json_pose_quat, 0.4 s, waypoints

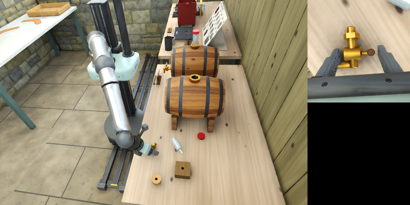R 579 411 25, -33 35 -88, 47 87 17, 68. Base. Camera 1079 591 868, -70 -18 -69, -16 98 -10
{"arm": {"position": [0.579, 0.411, 0.025], "rotation": [0.208, -0.219, -0.943, -0.137], "gripper": 0.068}, "base": [0.000, 0.000, 0.000]}

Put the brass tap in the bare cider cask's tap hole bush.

{"arm": {"position": [0.578, 0.411, 0.024], "rotation": [0.207, -0.224, -0.942, -0.138], "gripper": 0.060}}
